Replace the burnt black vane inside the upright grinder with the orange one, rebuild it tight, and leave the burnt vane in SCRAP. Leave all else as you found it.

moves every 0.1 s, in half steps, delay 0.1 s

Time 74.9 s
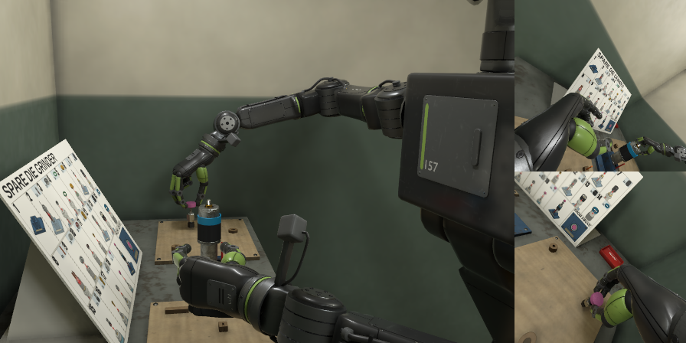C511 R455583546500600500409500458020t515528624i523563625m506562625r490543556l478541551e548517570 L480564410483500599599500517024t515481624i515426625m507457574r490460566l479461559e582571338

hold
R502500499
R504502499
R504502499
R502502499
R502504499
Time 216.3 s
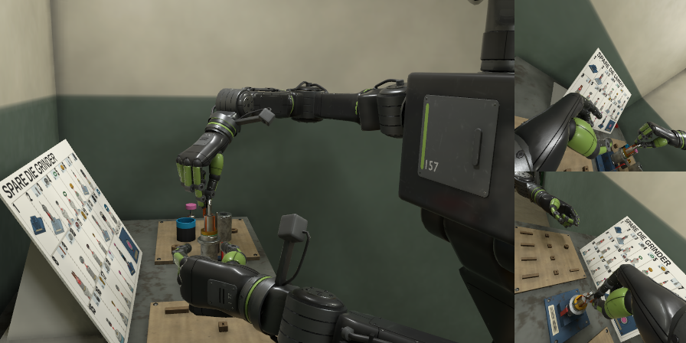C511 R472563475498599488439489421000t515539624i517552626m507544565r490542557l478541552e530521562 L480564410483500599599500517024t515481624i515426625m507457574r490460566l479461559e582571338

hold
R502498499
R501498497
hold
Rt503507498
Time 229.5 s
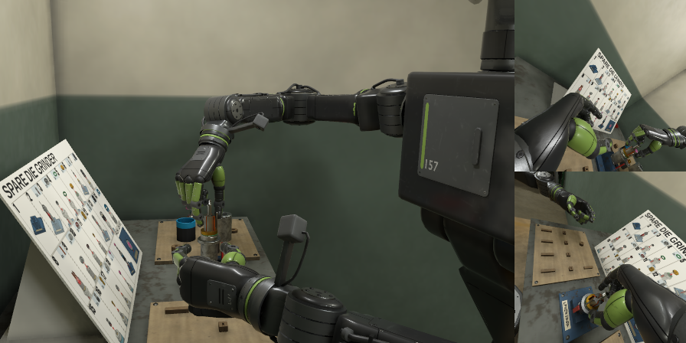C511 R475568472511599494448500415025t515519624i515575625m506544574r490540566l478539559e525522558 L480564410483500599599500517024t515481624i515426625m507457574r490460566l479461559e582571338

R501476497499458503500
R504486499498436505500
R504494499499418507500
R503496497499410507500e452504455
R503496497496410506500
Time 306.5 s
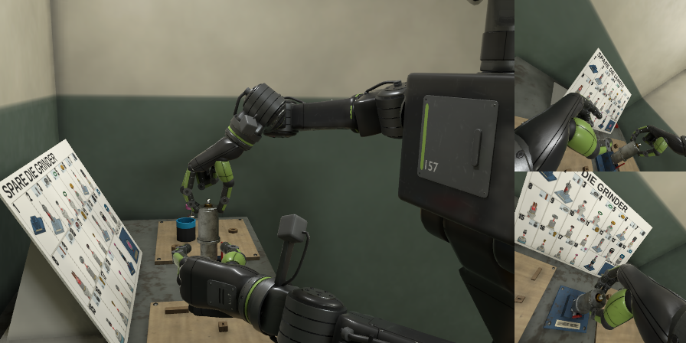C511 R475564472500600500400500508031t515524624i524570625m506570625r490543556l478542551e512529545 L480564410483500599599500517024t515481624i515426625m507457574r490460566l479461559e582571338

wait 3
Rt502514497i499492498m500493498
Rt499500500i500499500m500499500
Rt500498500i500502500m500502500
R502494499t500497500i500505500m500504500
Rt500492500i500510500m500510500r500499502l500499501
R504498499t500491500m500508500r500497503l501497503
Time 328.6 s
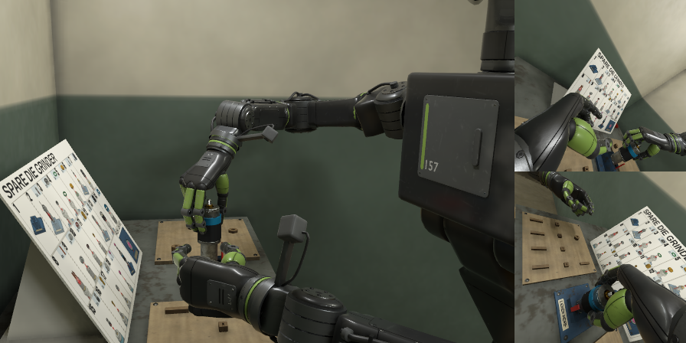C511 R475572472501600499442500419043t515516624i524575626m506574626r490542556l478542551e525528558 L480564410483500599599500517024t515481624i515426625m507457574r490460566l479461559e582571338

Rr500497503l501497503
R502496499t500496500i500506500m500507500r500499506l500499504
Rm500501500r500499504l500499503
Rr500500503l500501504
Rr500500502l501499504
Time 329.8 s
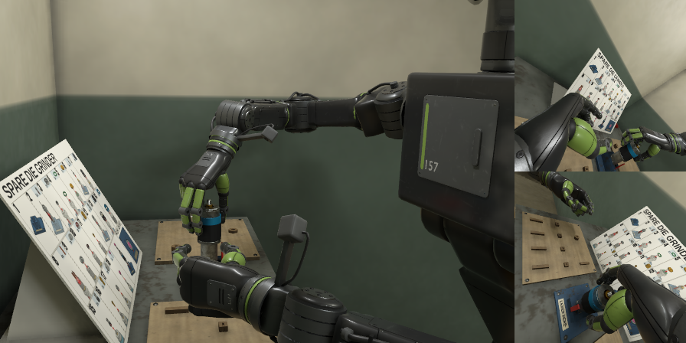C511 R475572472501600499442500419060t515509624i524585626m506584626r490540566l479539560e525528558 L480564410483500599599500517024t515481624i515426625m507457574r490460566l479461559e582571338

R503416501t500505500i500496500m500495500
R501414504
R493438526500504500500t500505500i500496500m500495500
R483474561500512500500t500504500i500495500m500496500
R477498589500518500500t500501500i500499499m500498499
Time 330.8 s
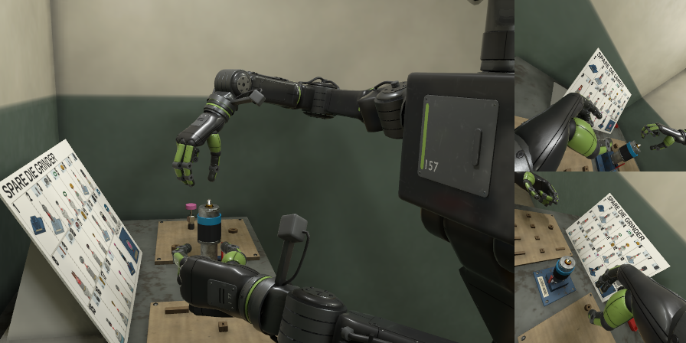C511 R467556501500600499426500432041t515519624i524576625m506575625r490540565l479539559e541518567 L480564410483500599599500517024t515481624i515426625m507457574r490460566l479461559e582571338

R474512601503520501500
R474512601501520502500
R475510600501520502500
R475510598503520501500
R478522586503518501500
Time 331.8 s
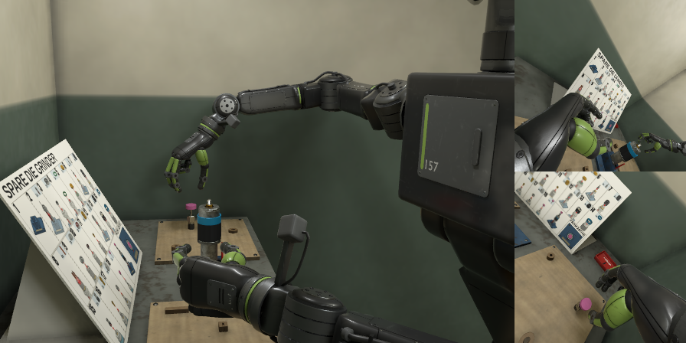C511 R455575546500600499409500458043t515518624i524576626m506576625r490540566l478539560e549514570 L480564410483500599599500517024t515481624i515426625m507457574r490460566l479461559e582571338

R504504499
hold
hold
hold
R502514499
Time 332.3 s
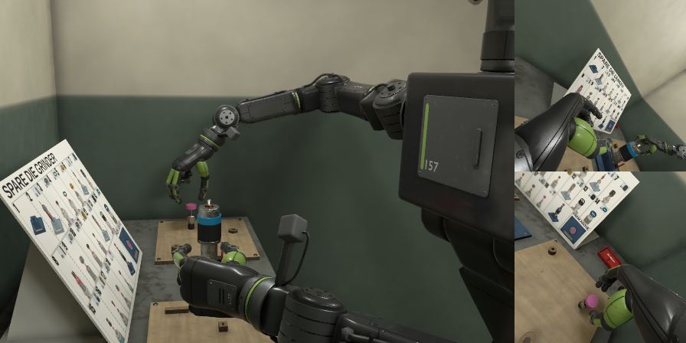C511 R455579546500600500409500458043t515518624i524576626m506576625r490540566l478539560e548515570 L480564410483500599599500517024t515481624i515426625m507457574r490460566l479461559e582571338

R504530499t500505500i500494500m500496500
R503522497
R501506497501502502500t500505500i500494500m500496500
R504498499t500504500i500494500m500496500
Rt500504500i500494500m500496500
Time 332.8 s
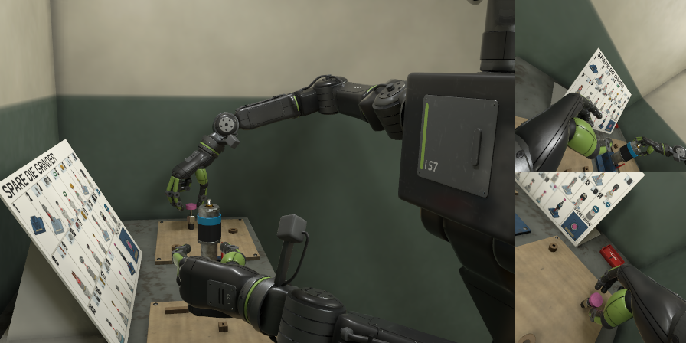C511 R454584546500600500409500459034t515522624i524571626m506572625r490540566l478539560e547515570 L480564410483500599599500517024t515481624i515426625m507457574r490460566l479461559e582571338

Rt500504500i500494500m500496500
Rt500504500i500494500m500496500
Rt500505500i500494500m500496500
Rt500499500i500499500m500496501
Ri500500499m500496500
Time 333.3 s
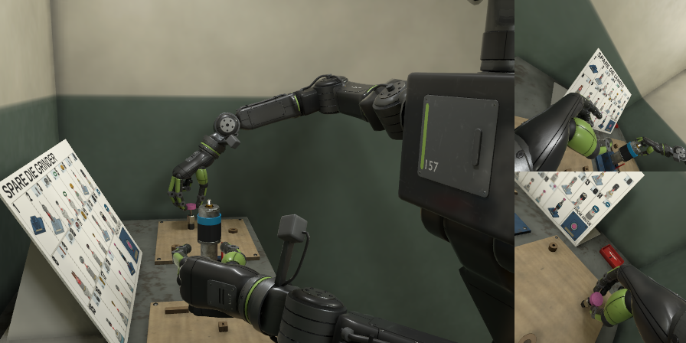C511 R455584546500600500409500459023t515526625i524563626m506566625r490540566l478539560e547515570 L480564410483500599599500517024t515481624i515426625m507457574r490460566l479461559e582571338

Rm500495500
Rm500494500
Rt500501500
Rt500507499i500498500m500499499l501500499
Rt501512498i499496499m500498498r500500497l501500498
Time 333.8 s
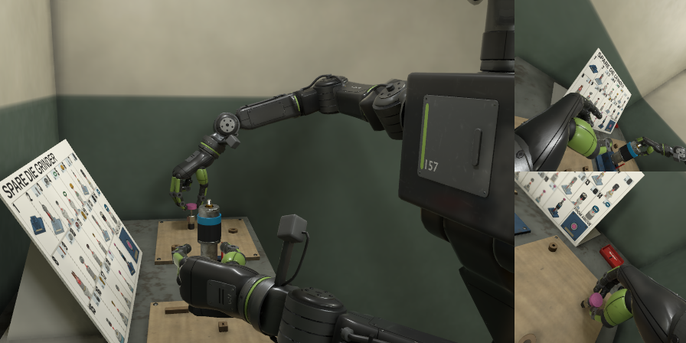C511 R455584546500600500409500459023t515524625i524563625m506560626r490540566l478539560e547515570 L480564410483500599599500517024t515481624i515426625m507457574r490460566l479461559e582571338

Rt501516496i499494498m500496497l501500497
Rt501511497i499495498r500500497
Rr500500497l501500497
R502492499t501509498r500500497
R502470499r500500497l500500498
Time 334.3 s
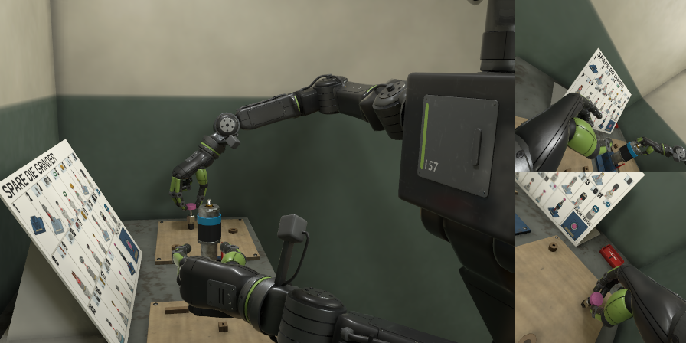C511 R455584546500600500409500459020t515527624i524563625m506561625r490540563l479539557e547515570 L480564410483500599599500517024t515481624i515426625m507457574r490460566l479461559e582571338

R502446499i499495499r500500497l500500498
R503434497e510498504
R504434494t501511498i499494499r500501497l500501498e508502503
R505430485t501513497m500494497l500501498
R507426475t501514496i499493498m500493497
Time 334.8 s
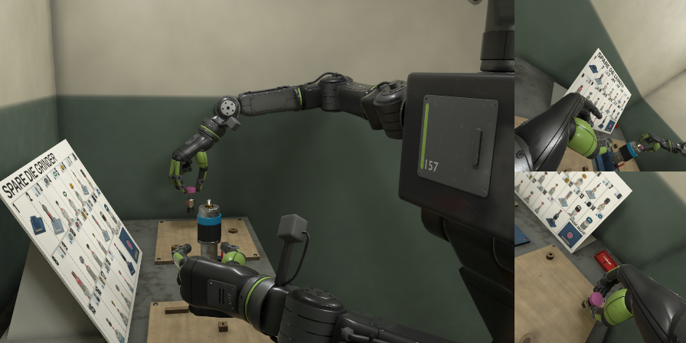C511 R455571546499600500409499459020t515527624i524563625m506561625r490540558l479540553e550514571 L480564410483500599599500517024t515481624i515426625m507457574r490460566l479461559e582571338

R512418461r499501499l500501499
R517412446
R520416436r500501499l500501499
R522424431500498500500
R523440424500492500500
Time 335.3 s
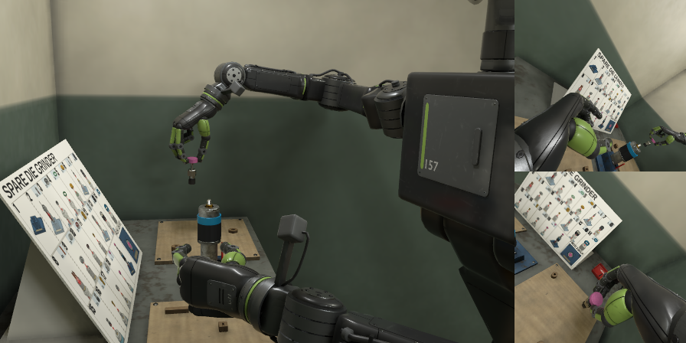C511 R458550534499600500409499459019t515527624i524562625m506561625r490541557l478541551e550514570 L480564410483500599599500517024t515481624i515426625m507457574r490460566l479461559e582571338

R523456418500484500500r499502499
R526472408499478498500
R530486402499474498500
R530494398500472500500
R532496397500470500500
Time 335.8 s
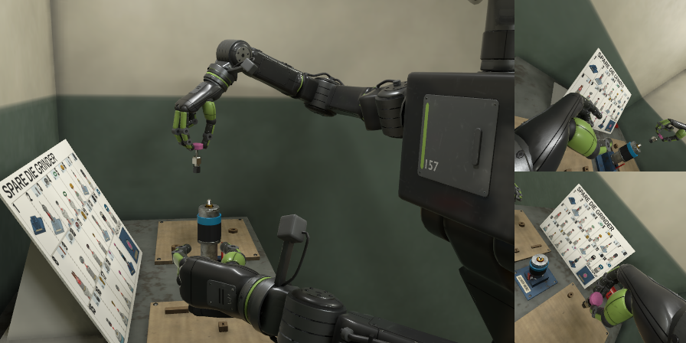C511 R464540510500600500417500445019t515527624i524562625m506561625r490543555l478542551e541517567 L480564410483500599599500517024t515481624i515426625m507457574r490460566l479461559e582571338

R532498397499470498500
R531498395497472499500
R531496395498472501500
R530498402500474500500e442512457
R521510434500482500500
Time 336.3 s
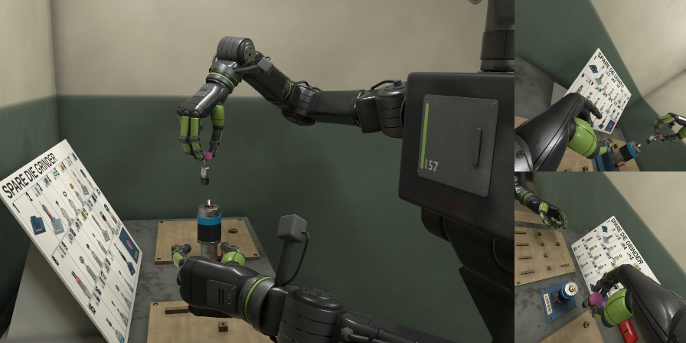C511 R472540482500600500435500424019t515527624i524562625m506561625r490543555l478542551e525522558 L480564410483500599599500517024t515481624i515426625m507457574r490460566l479461559e582571338

R513518467498492501500
R507512491
R504502499500498500500
hold
R502498499500500500500
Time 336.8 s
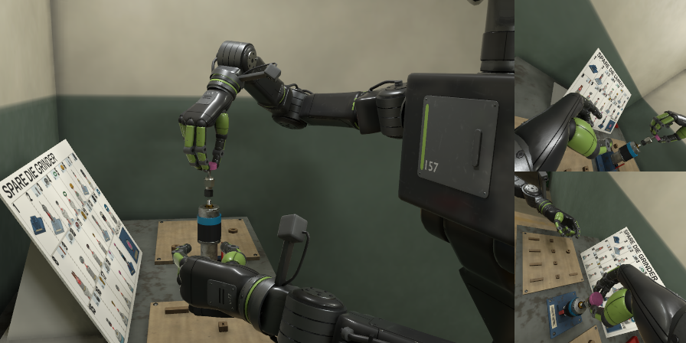C511 R475543472500600500442500419019t515527624i524562625m506561625r490543555l478542551e520524554 L480564410483500599599500517024t515481624i515426625m507457574r490460566l479461559e582571337

hold
R504498499497500497500
R504500499494500496500
hold
hold
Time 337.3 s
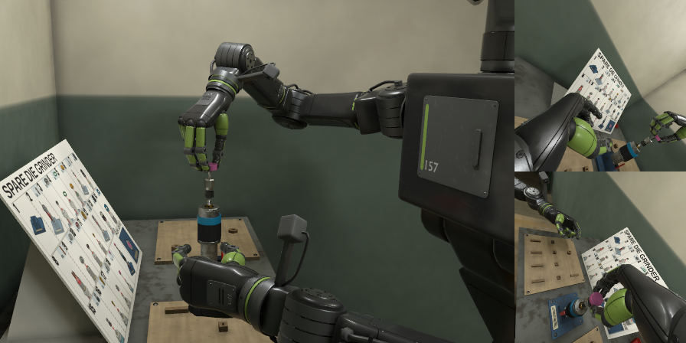C511 R475543472501600498442499419019t515527624i524562625m506561625r490543555l478542551e521524555 L480564410483500599599500517024t515481624i515426625m507457574r490460566l479461559e582571337

hold
R503498497
hold
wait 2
R502500499
R502504499
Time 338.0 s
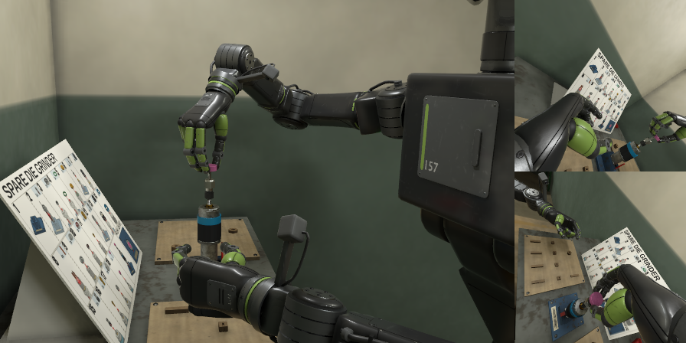C511 R475543472502600498442499419019t515527624i524562625m506561625r490543555l478542551e521524555 L480564410483500599599500517024t515481624i515426625m507457574r490460566l479461559e582571337

R504506499
R504506499
R504506499
R504508499
hold
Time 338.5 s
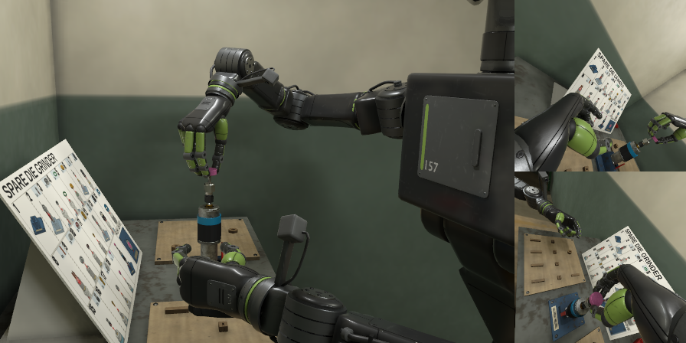C511 R475546472502600498442499419019t515527624i524562625m506561625r490543555l478542551e521524555 L480564410483500599599500517024t515481624i515426625m507457574r490460566l479461559e582571337

R504496499
hold
hold
hold
hold
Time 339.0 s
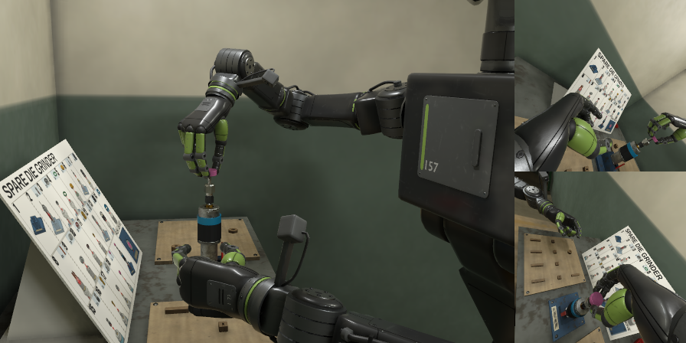C511 R475546472502600498442499419019t515527624i524562625m506561625r490543555l478542551e521525555 L480564410483500599599500517024t515481624i515426625m507457574r490460566l479461559e582571337

Ri499492497m500494498
R502498499t502516496i498491497m499493498
R502500499503500501500t502518495i498490497m499492497
R504500499505510502500t502519495
R506502498505542502500i498490496
R504502499503574501500
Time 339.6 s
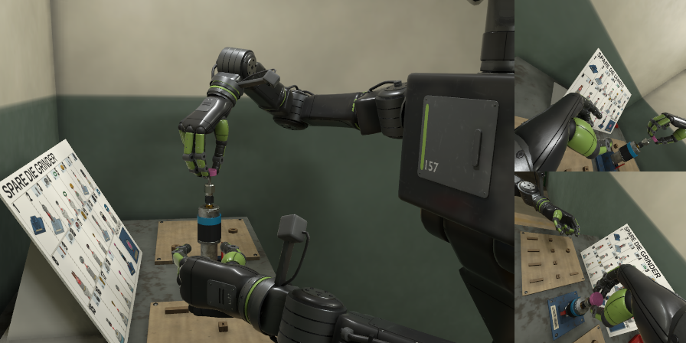C511 R475546472501600500436500423018t514528624i524562625m505560625r490543555l478542551e521524555 L480564410483500599599500517024t515481624i515426625m507457574r490460566l479461559e582571337

R504502499501588502500
R502502499501590502500
R501502497502590499500
R501502497502582499500t502513497i499493498m500495498e449494443
R504502499503550501500t501504499i500498499m500498499
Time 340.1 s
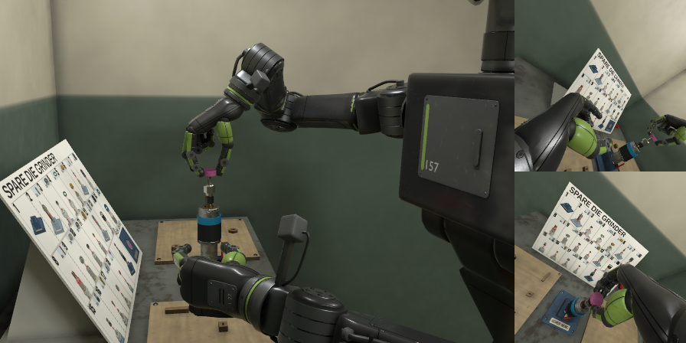C511 R475546472500600499400500494018t514527624i524562625m505560625r490543555l478542551e512525547 L480564410483500599599500517024t515481624i515426625m507457574r490460566l479461559e582571338

Rt500499500i500501500m500501500
Rt500497500i500503500m500503500
R503502501500500500500t500495500i500506500m500507500
Rt501492500i500511500m500513500r500499502l500499501
Rt501496500i500508500m501510500r500498506l501498505
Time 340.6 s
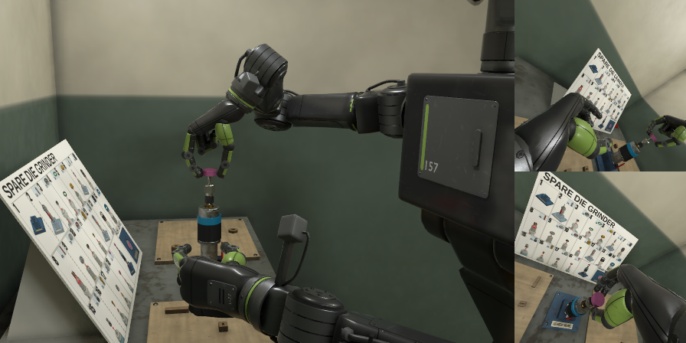C511 R475547472500600500400500508028t514523624i524567625m505566625r490543556l478541551e509524542 L480564410483500599599500517024t515481624i515426625m507457574r490460566l479461559e582571337

R502496499r500498504l500499504
R502496499500490500500m501501500r500498506l500499503
R503496501499450498500r500499505l501498503
R504496500499410498500l501499503
R503496503498398501500i500500501
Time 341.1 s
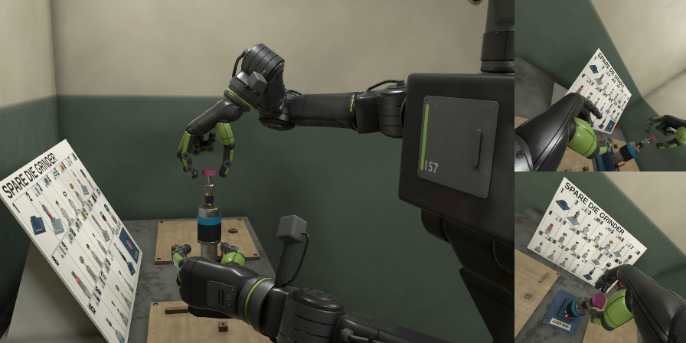C511 R475547472501600500402501482039t514520624i524573625m507574625r490540564l478538557e512524546 L480564410483500599599500517024t515481624i515426625m507457574r490460566l479461559e582571337

R503496503498398501500r500500502l500500501
R503496501498400501500l500500501
R499494498496400500500l500500501e507500506
R499494498497398499500
R502494499498396501500
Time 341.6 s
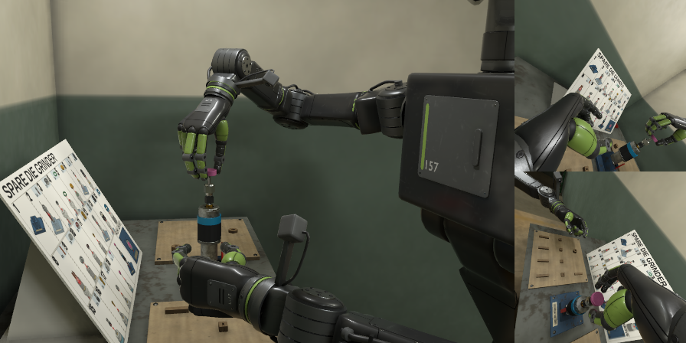C511 R475546472500600500459501409039t515520624i524573626m507574625r490540566l478538559e521524555 L480564410483500599599500517024t515481624i515426625m507457574r490460566l479461559e582571338

R504496500498394501500
R504496499498392501500
R504496499500390500500
R504494499500390500500e441490416
R504494499500420500500e462480442
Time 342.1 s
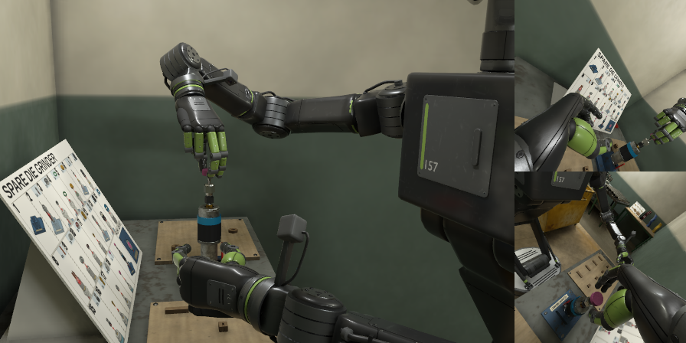C511 R475545472500600499556499417039t515520624i524573626m507574625r490540566l478539559e508528540 L480564410483500599599500517024t515481624i515426625m507457574r490460566l479461559e582571338

R503496501502464499500
hold
Rt500501500i500498500
R502498499501500502500t500505500i500494500m500496500
Ri500494500
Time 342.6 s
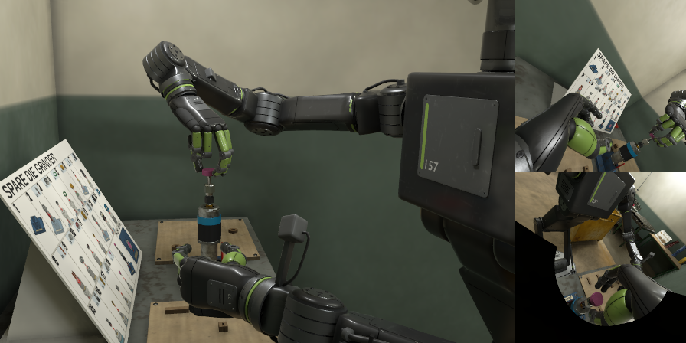C511 R475545473500600500576499435037t515520624i524572626m507574625r490540566l478539559e503525533 L480564410483500599599500517024t515481624i515426625m507457574r490460566l479461559e582571338

Rt500504500i500494500m500496500
Rt500504500i500494499m500496500
Rt500504500i500494499m500496500
Rt500504500i500495500m500496500
Rt500499500i500501500m500496500
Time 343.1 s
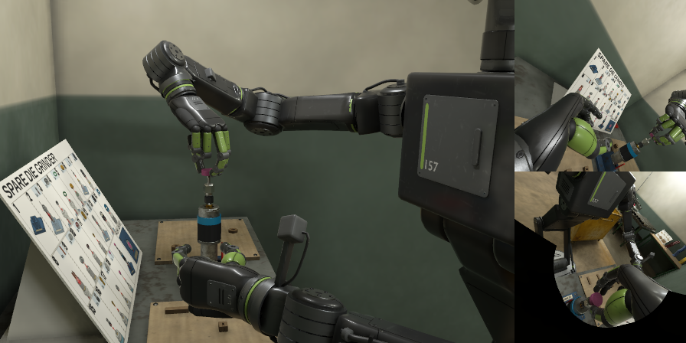C511 R475545472500600500576500435024t515526624i524564625m507567625r490540566l478539559e503525532 L480564410483500599599500517024t515481624i515426625m507457574r490460566l479461559e582571338

Rm500496500
Rm500496501
Rm500498500
Rt501509498i499496499m500498498r500500499l501501500
R504500500t501514497i499494499m499496498r500500497l501501498e502490506
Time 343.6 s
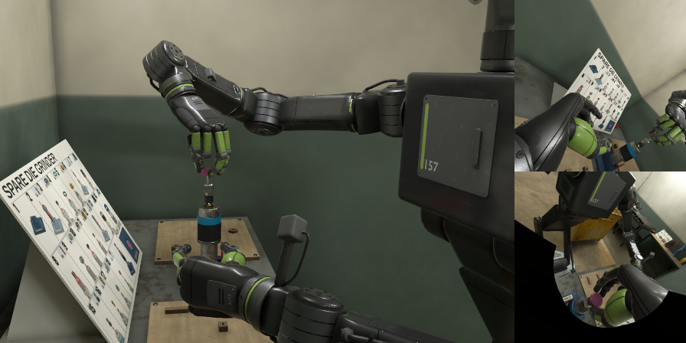C511 R475545472500600500576500435024t515525624i524565625m507562626r490540566l478539559e503525533 L480564410483500599599500517024t515481624i515426625m507457574r490460566l479461559e582571338

R504502500500530500500t501510498i499496499m499497498e517486532
R503500501500574500500t501510498i499495499m500495498r500500497l501500497
R503502501501602502500t501511497i499494498m500494497r500500497l501500498
R503502501501610502500t502513497i499493498m500493498r500500497l501500498
R503502501500610500500t502515496i499492498m500493498r500500497l500500498
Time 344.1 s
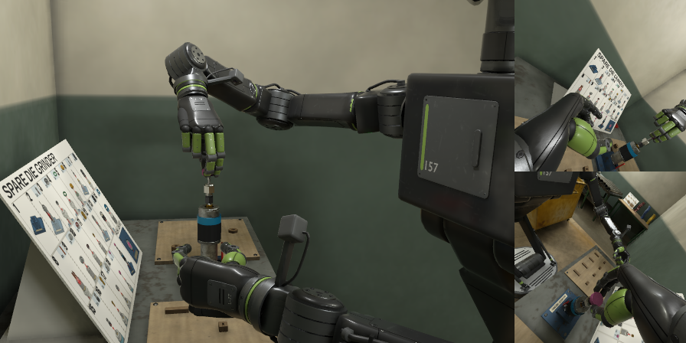C511 R475546472499600501528501404020t514528624i524563625m506563624r490540562l479539556e510523544 L480564410483500599599500517024t515481624i515426625m507457574r490460566l479461559e582571337

R502502499500606500500t502517495i499492498m500492497r500500497l500500498
R503504497500604500500t503518494i499491497l500500498
R503504497500600500500r500501497l500501498
R504504499500598500500t503518495
R503504501501598502500
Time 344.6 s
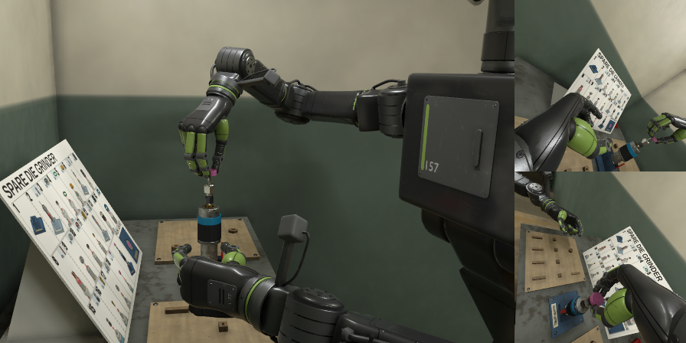C511 R475546472500600500436500423019t514528624i524562625m507562625r490540558l479540552e522521556 L480564410483500599599500517024t515481624i515426625m507457574r490460566l479461559e582571337

R502504499503600501500m499492497r500501499l500501499e465490471
R504504499502606499500
R504504499503602501500t502514497i499494499m499494498e439490438
R502504499503564501500t501505499i499498499m500498499
R502504499503522501500t500499500i500501500m501501500r500499500l500499501
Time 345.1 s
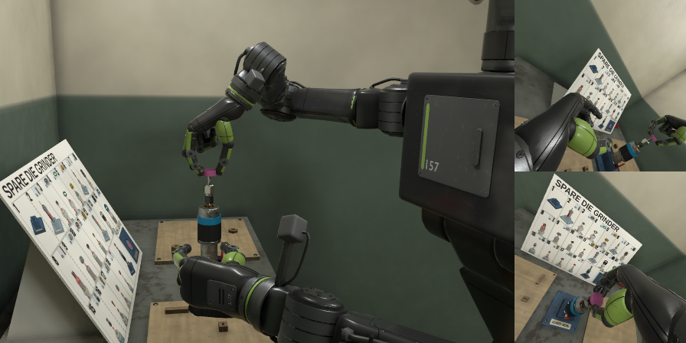C511 R475546472500600499400500503019t514528624i524563625m506562625r490541557l478541551e512519546 L480564410483500599599500517024t515481624i515426625m507457574r490460566l479461559e582571338

Rt500497500i500503500m501503500
R504502500500500500500t500495500i500505500m500505500
Rt501492500i500509500m500510500r500500502l500500502
Rt501495500r500501505l501499505
Rt501498500r500500505
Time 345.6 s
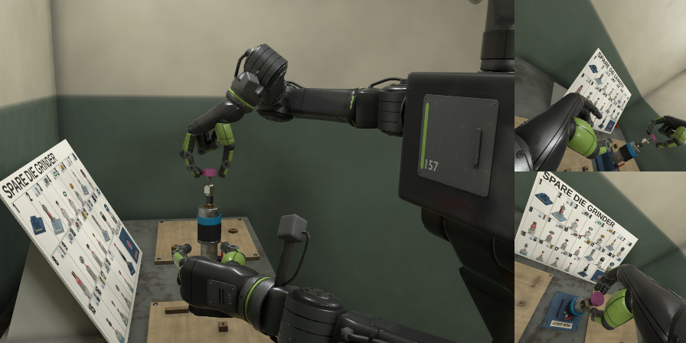C511 R475547472500600500400500508035t514521624i524570625m507571625r490540558l478540553e510518544 L480564410483500599599500517024t515481624i515426625m507457574r490460566l479461559e582571338

R502496499500494500500
R502496499500454500500r500500502l500500502
R504498500499412498500r500500502
R505496502497398499500r500500502l500500502
R503494501498398501500r500500502
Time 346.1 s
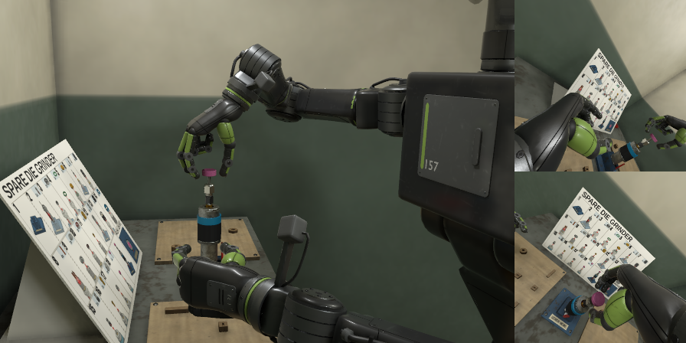C511 R475547472501600501407501464038t515520624i524573625m507574625r490541564l478539558e516519551 L480564410483500599599500517024t515481624i515426625m507457574r490460566l479461559e582571338

R500494500498402501500r500500502
R499496498498404501500
R501496497496402501500e487502490
R502496499497398499500
R503494501497396499500
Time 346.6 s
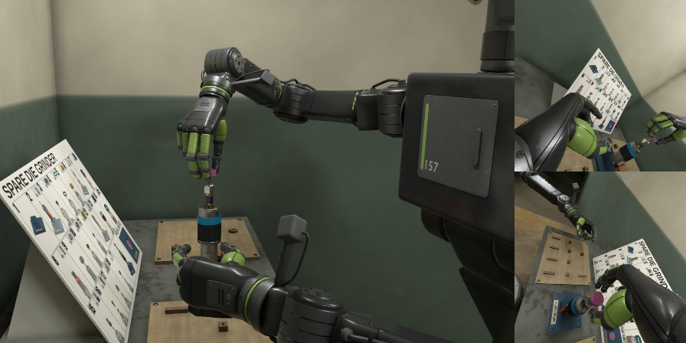C511 R475546472500600500474501404038t515520624i524573625m507574625r490541566l478539559e521521555 L480564410483500599599500517024t515481624i515426625m507457574r490460566l479461559e582571338

R504496499498392501500
R503496497498390501500
R503496497500390500500e439502417
R504496499500410500500
R504496499502454499500
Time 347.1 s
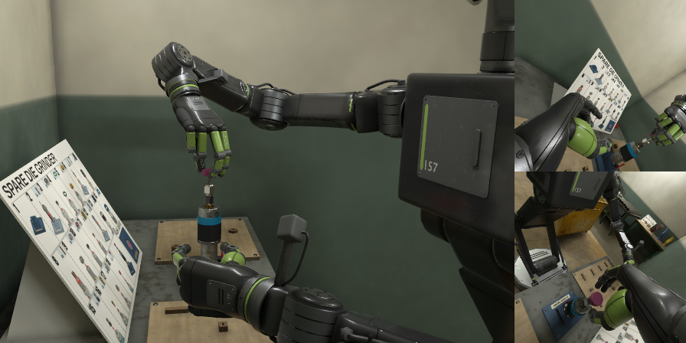C511 R475545472500600499568499427038t515520624i524573625m507574625r490541566l478539559e506523539 L480564410483500599599500517024t515481624i515426625m507457574r490460566l479461559e582571337

R504498500503488501500
hold
R503498501
hold
hold
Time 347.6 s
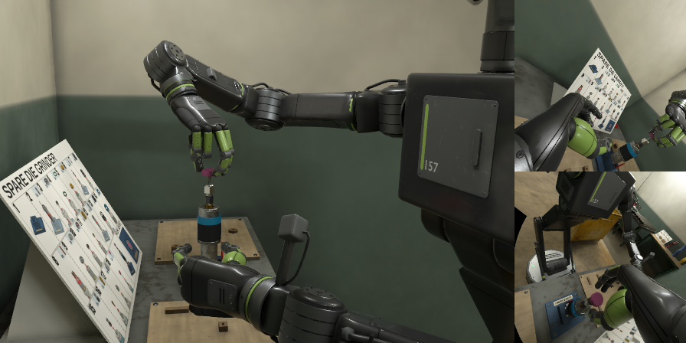C511 R475545473500600500576500435038t515520624i524573625m507574625r490541566l478539559e503523534 L480564410483500599599500517024t515481624i515426625m507457574r490460566l479461559e582571337

R501500497
hold
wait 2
Rt500504500i500496500m500496500
hold
Rt500504500m500496500
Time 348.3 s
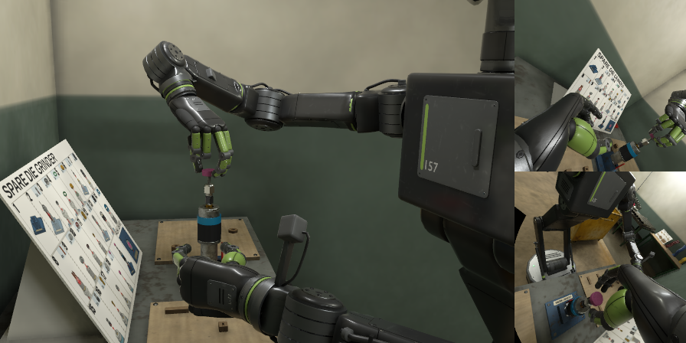C511 R475545472500600500576500435037t515521624i524572625m507573625r490541566l478539559e503523534 L480564410483500599599500517024t515481624i515426625m507457574r490460566l479461559e582571337

Rt500503500i500497500m500496500
Rt500503500i500497500m500496500
Rt500503500i500497500m500496500
Rt500503500i500497500m500496500
Rt500504500i500497500m500496500
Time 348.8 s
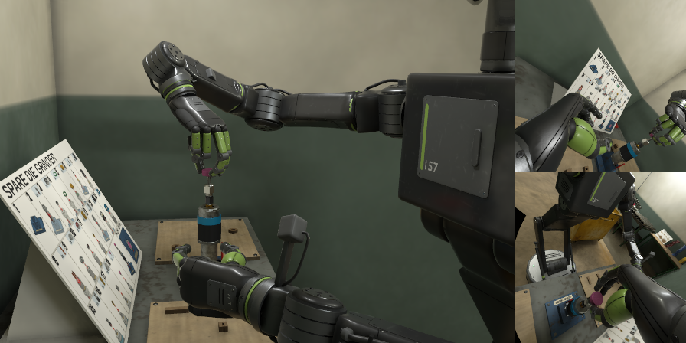C511 R475545472500600500576500435024t515527624i524566625m507566625r490541566l478539559e503523534 L480564410483500599599500517024t515481624i515426625m507457574r490460566l479461559e582571337

Rt500499500i500497500m500496500
Rt500502500i499500500m499500500
Rt500510497i499497499m499497498r500500499l501500499
Rt501519495i499494498m499494497r500500497l501500497
Rt502520494i499492498m500491497
Ri499491498m500491497r500500497
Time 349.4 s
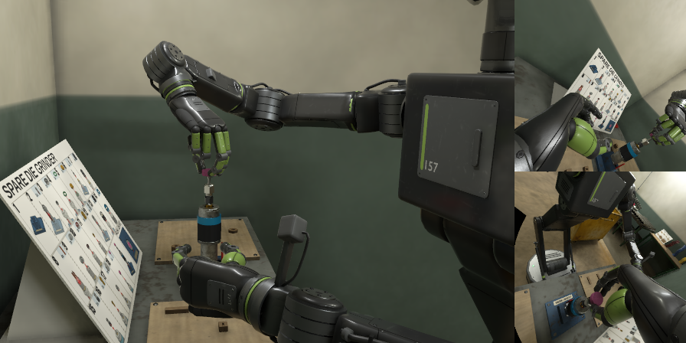C511 R475545472500600500576500435020t515529624i524565625m506564625r490541565l479539558e503523534 L480564410483500599599500517024t515481624i515426625m507457574r490460566l479461559e582571337

Rt501515496i499492498r500500497l500500498
R504500499t501511497i499493498m500493498l500500498
R502502499500520500500t501512497r500500497l500501498
R502502499500564500500t501513496r500500497l500501498
R503502501501598502500t501516495i498493498m500492497l500501498e552498576
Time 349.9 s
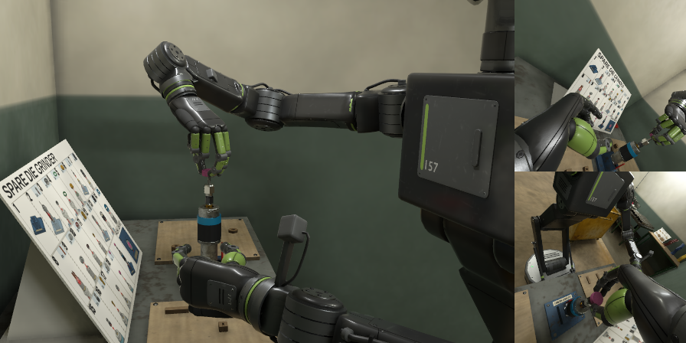C511 R475546472500600500572500431019t515529624i524564625m506564625r491540560l479540554e504523535 L480564410483500599599500517024t515481624i515426625m507457574r490460566l479461559e582571337

R503502503503610501500t502518495i498492498r499501498l500501498
R503504501500610500500t502518494m499491496l500501498
R502504499498608501500r500501498
R502504499500606500500r500501499
R502504499500600500500
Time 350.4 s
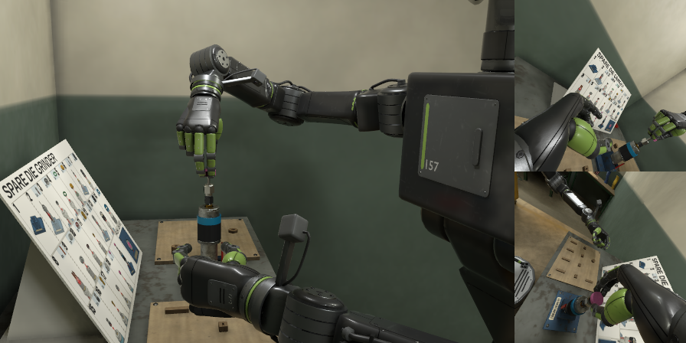C511 R475546472500600500482500402019t515530624i524564625m506563625r490541557l478541551e519521553 L480564410483500599599500517024t515481624i515426625m507457574r490460566l479461559e582571338

R502504499501598502500
R504504499503598501500r500501499e491488493 Le500502500
R504506499502600499500
R502506499500604500500
R502506499501606502500t501515496i499493498m500493498
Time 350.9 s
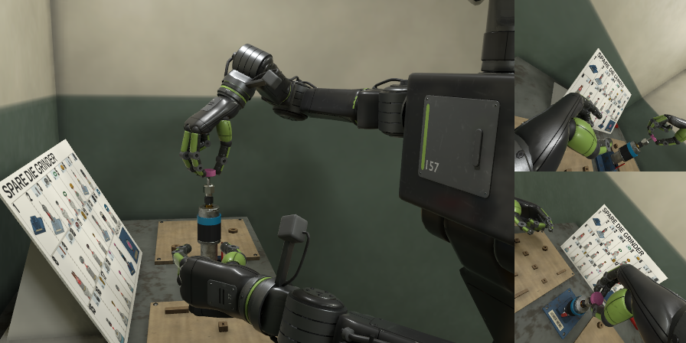C511 R475546472500600500410500457019t515530624i524564625m505563624r490542556l478541551e519519554 L480564410483500599599500517024t515481624i515426625m507457574r490460566l479461559e582571338

R502504499503574501500t501507498i500497499m500497499
Rt500499500i500501500m500501500
R503504501502506499500t500497500i500503500m500503500
Rt500496500i500505500m500505500
R504500500t500493500i500508500m500508500r500499504l500500502
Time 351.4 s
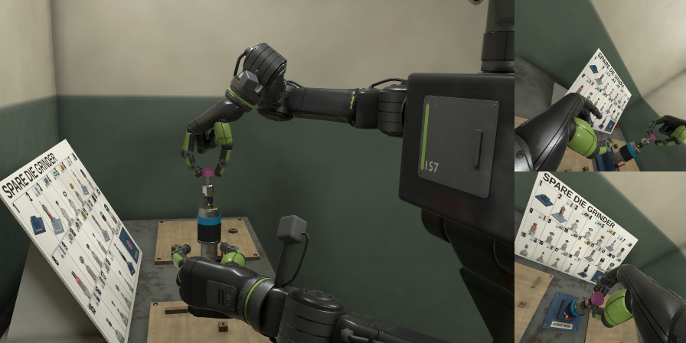C511 R475546472500600500400500508023t515527624i524565625m505565625r490543556l478541551e510518544 L480564410483500599599500517024t515481624i515426625m507457574r490460566l479461559e582571338

Rr500499503l500499503
Rm501504500r500498507l501498506
R502498499500496500500m501501501
R502498499500462500500m501501501r500500504l500500503
R503496501500420500500r500500502l500500502
